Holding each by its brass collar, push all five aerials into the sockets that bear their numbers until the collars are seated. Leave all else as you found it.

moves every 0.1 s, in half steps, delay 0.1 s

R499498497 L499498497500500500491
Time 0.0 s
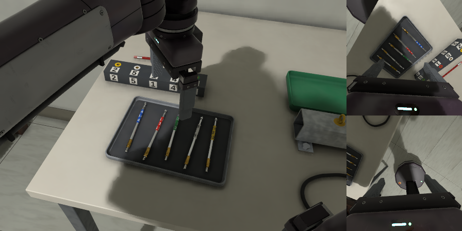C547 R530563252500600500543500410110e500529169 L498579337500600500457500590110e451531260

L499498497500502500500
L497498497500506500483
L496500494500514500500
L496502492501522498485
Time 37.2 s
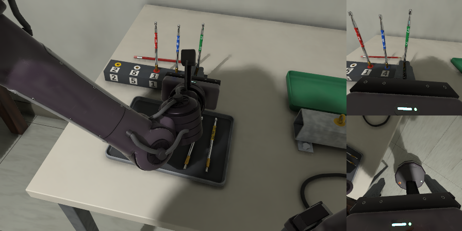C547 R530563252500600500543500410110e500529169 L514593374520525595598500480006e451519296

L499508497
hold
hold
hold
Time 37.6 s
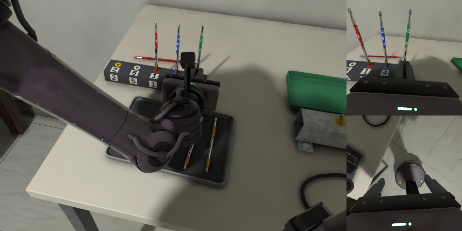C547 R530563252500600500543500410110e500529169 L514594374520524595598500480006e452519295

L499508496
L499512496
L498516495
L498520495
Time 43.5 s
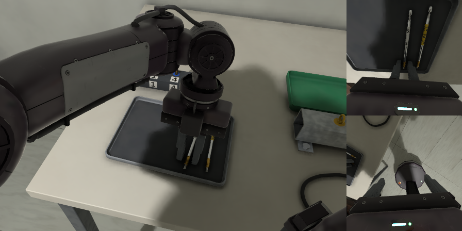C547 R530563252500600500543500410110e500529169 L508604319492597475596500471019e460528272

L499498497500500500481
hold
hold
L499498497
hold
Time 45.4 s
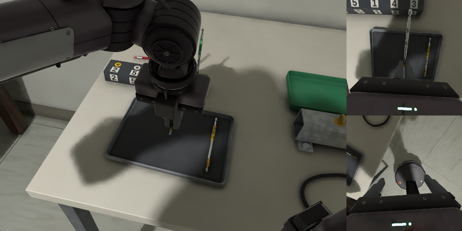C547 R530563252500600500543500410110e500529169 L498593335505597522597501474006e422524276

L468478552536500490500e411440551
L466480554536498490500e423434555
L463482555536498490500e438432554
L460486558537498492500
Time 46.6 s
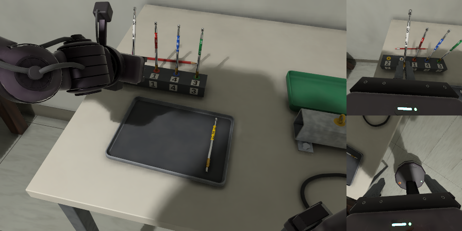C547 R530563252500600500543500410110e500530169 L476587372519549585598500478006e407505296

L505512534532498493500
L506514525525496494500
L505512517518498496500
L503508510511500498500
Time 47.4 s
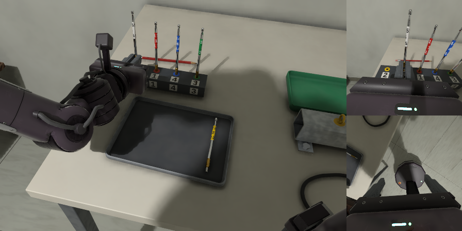C547 R530563252500600500543500410110e500530169 L477591381520525595598500479006e421517291

hold
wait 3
L499502497
L499506497
L499508497
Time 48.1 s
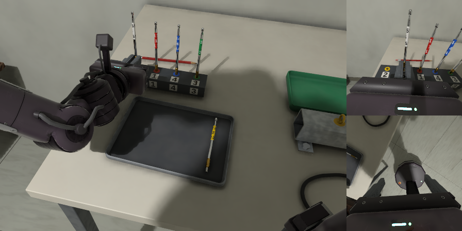C547 R530563252500600500543500410110e500530169 L477592381520525595598500479006e422518290

L499506497
L501504496
L499506497
hold
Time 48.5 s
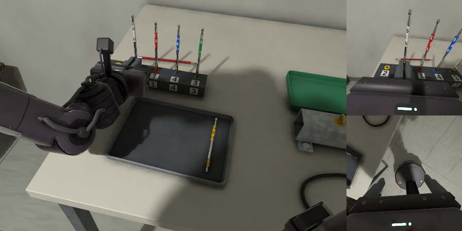C547 R530563252500600500543500410110e500530169 L477594381520525595598500480006e423519290

hold
hold
L499508497
L499514496
L499518496
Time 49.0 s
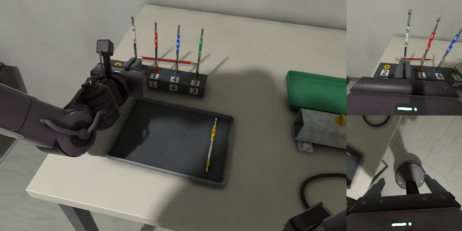C547 R530563252500600500543500410110e500530169 L477594381520524595598500480006e424519290

L499520496
L499520496
hold
L499508496
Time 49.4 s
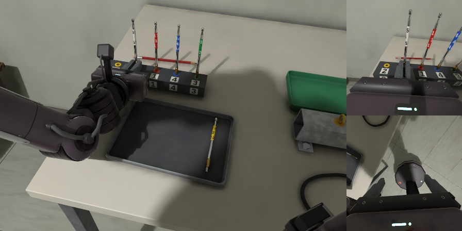C547 R530563251500600500543500410110e500529169 L477596381520523595598500480006e427520289

L499502496
L499500496
hold
hold
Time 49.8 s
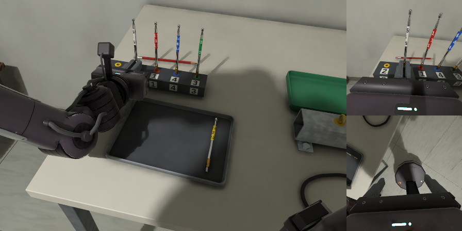C547 R530563252500600500543500410110e500530169 L477596381520525595598500480006e425520289

L499496496500500500500
hold
hold
hold
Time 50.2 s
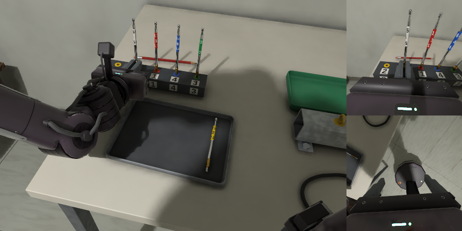C547 R530563252500600500543500410110e500530169 L477596381520525595598500480006e425520289

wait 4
L499496497500500500513
hold
L499498497
hold
hold
hold
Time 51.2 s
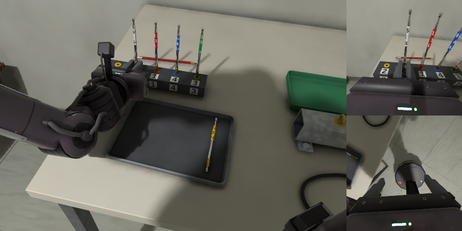C547 R530563252500600500543500410110e500530169 L477596381520525595598500480017e425520289

L499498497
hold
hold
L497496490496500501500
L497492484491500501500
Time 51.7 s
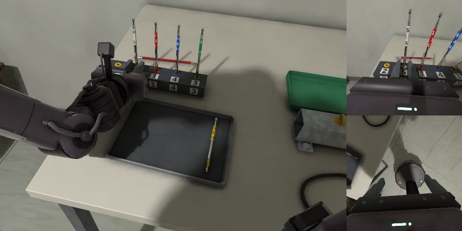C547 R530563252500600500543500410110e500530169 L477596381520526595598500480019e425520289

L498488476484500503500
L501486467475500506500
L511484457468500506500
L521484452466500507500
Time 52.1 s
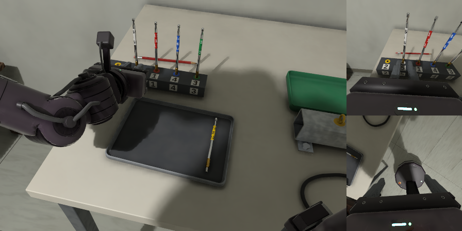C547 R530563252500600500543500410110e500530169 L478593374518543588598500480019e412512293

L530484451463502508500
L539486450463502508500
L541486451463500508500
L539486450463500508500
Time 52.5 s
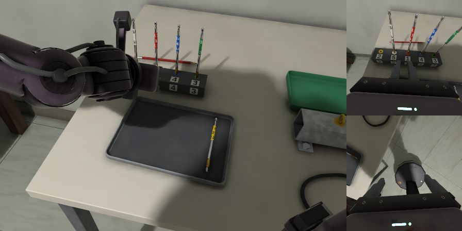C547 R530563252500600500543500410110e500530169 L486590363515567573598500479019e407506295

L537486450463502508500
L537488450463502508500e520546456
L539492446463500508500e541562447
L540500442463500508500e561566443
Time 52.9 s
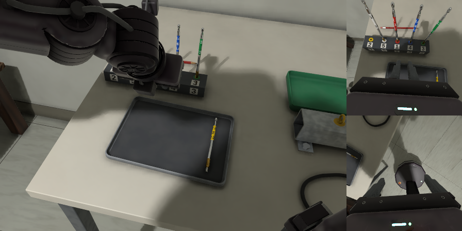C547 R530563252500600500543500410110e500530169 L494588352511585551598500479019e411514287

L541508440463500508500e580566444
L540514438463500508500
L540516436463502508500
L541516434463502508500
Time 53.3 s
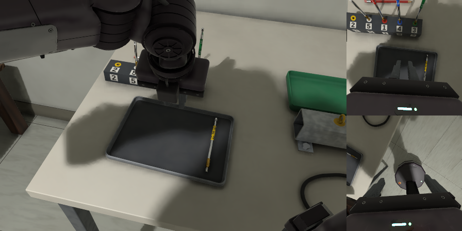C547 R530563252500600500543500410110e500530169 L502590341506595530598500479019e424524278

L541516434463500508500
L538514435463500508500
L536514441463502508500
L532516446465502509500
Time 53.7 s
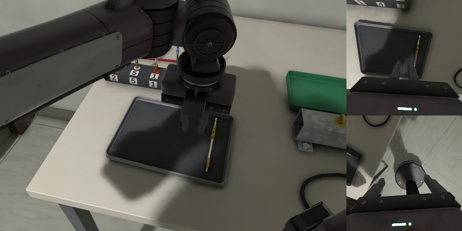C547 R530563252500600500543500410110e500530169 L512595326500600498597500478019e452530267

L527516455468500507500
L521514465472500507500
L513508475481500506500
L508504484489500502500
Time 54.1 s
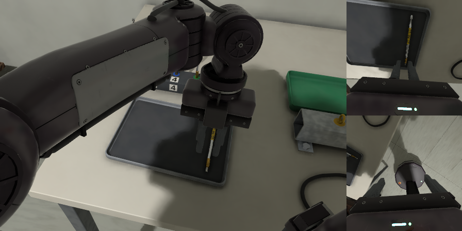C547 R530563252500600500543500410110e500530169 L517598318494597477597500477019e465528268

L503500492496500501500
hold
hold
hold
L499514497
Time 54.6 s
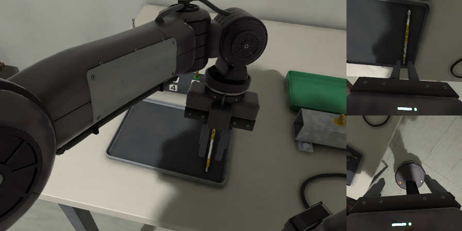C547 R530563252500600500543500410110e500530169 L518598318494597475597500477019e466527269

L499530497
L496528499
L498516499
hold
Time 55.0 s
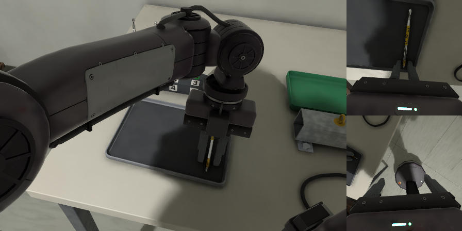C547 R530563252500600500543500410110e500530169 L517604318494597475597500477019e464527272

L499500496
L499498496500500500481
hold
hold
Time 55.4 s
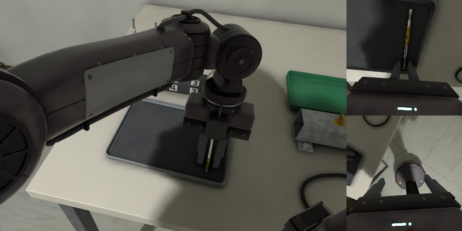C547 R530563252500600500543500410110e500530169 L517605318494597475597500477019e464527272

hold
hold
hold
hold
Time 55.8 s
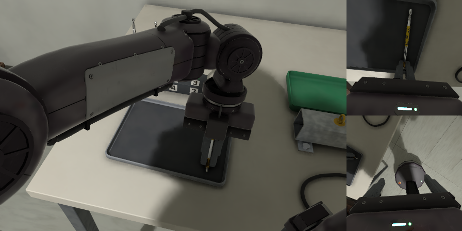C547 R530563252500600500543500410110e500530169 L517605318494597475597500477006e464527272

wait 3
L498492499504500499500
L497486503510500497500
L491478507517500495500
L483470513523498496500
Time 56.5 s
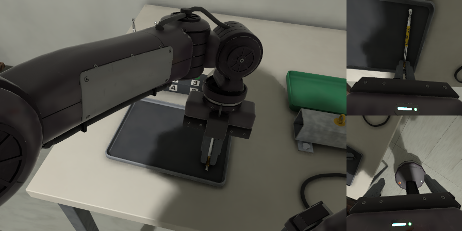C547 R530563252500600500543500410110e500530169 L517603319495598480597500477006e461528270

L472468524530498494500
L464470536532500493500
L453474547535500491500e408502507
L448476556535500491500
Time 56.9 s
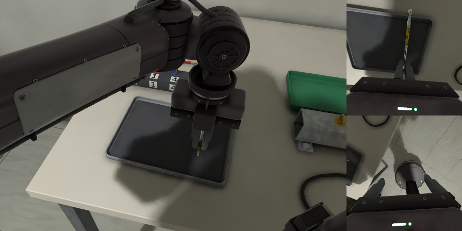C547 R530563252500600500543500410110e500530169 L511596325500600503598500478006e444530268

L445478557535500491500
L446478555535498491500
L444478554535500491500
L444478556535500491500
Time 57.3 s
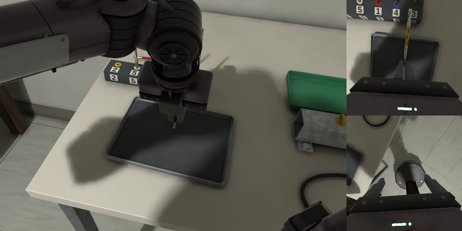C547 R530563252500600500543500410110e500530169 L499592338506596529598500479006e419523277

L442480555535500491500e410432550
L439482557536500494500e424428547
L436486560537500492500
L433490563537500492500
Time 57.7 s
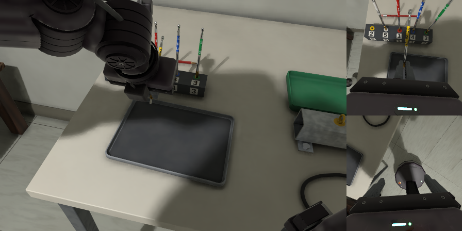C547 R530563252500600500543500410110e500530169 L486588351511584553598500479006e402507287

L430490564537498492500
L433490563537498492500e482466519
L438492560537498492500e494488506
L445494557537498492500
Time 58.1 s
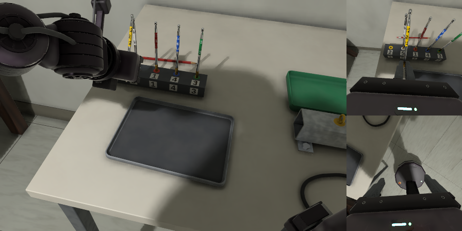C547 R530563252500600500543500410110e500530169 L471587366516566573598500479006e397499292

L459498553536498494500
L474504548536498494500
L492510540534498493500
L503512533532500493500
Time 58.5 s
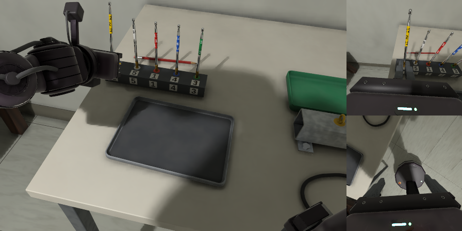C547 R530563252500600500543500410110e500530169 L463588377518543588598500480006e403506291

L505512527525500494500
L504512518518500496500
L503510510511500498500
L501506503
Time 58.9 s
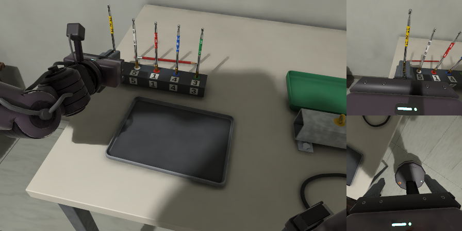C547 R530563252500600500543500410110e500530169 L465591383520526594598500479006e413515288

hold
hold
hold
hold
hold
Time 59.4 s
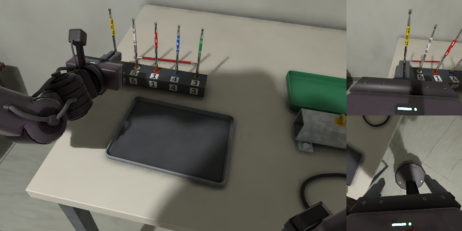C547 R530563252500600500543500410110e500530169 L465591384520526595598500480006e414516288

hold
L499502497
L499508497
L499510496
L499506497
L501504498
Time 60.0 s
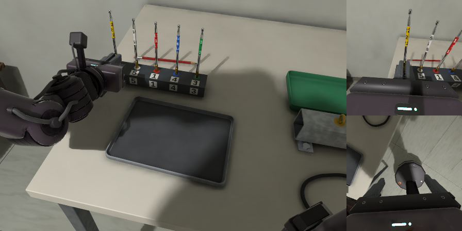C547 R530563252500600500543500410110e500530169 L465593384520525595598500479006e416517288

L499506497
hold
hold
L499502497
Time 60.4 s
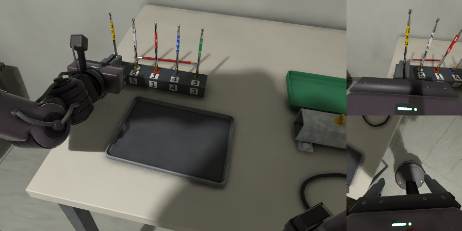C547 R530563252500600500543500410110e500530169 L465594384520525595598500480006e417517287

hold
L499502497500500500500
L499508497
L499514496
L499518496
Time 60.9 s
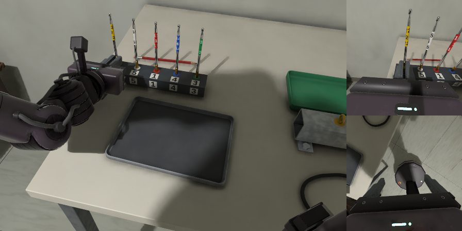C547 R530563251500600500543500410110e500530169 L465595384520524595598500480006e419518287

L498520495
L499520496
hold
L499508496
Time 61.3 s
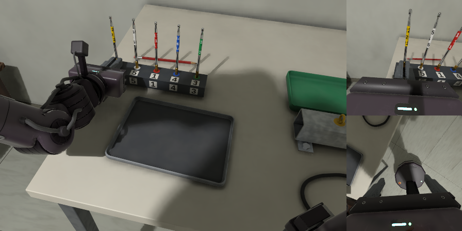C547 R530563252500600500543500410110e500530169 L465596384520523595598500480006e421520286

L499502497
L499500496496500501500
hold
hold
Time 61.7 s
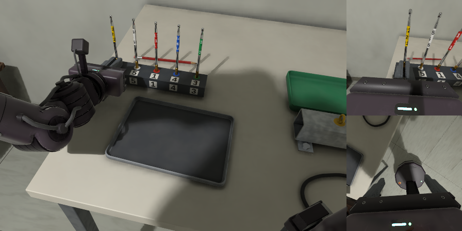C547 R530563252500600500543500410110e500530169 L465596384519525595598500480006e419519287

hold
L499500496500500500513
hold
hold
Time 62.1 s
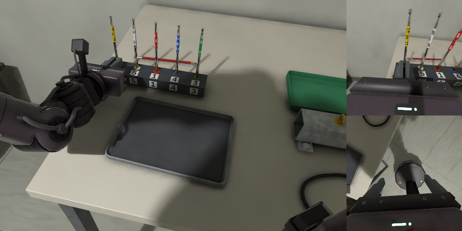C547 R530563252500600500543500410110e500530169 L465596384519525595598500480010e419519287

hold
hold
hold
L498496495500500500481
L496494488
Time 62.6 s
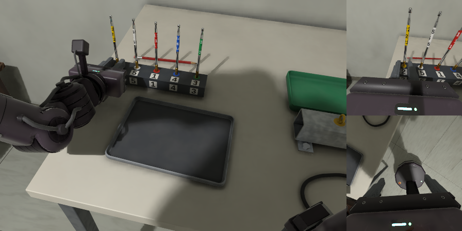C547 R530563252500600500543500410110e500530169 L465596383519525595598500480019e419519287

L494490476500500500491
L492484463
L490474452500500500504
L487462447
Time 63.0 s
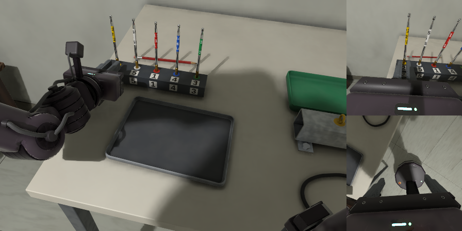C547 R530563252500600500543500410110e500530169 L463593376519526595598500480010e412516285

L487454447500500500520
L490450445
L491454454
L493468468
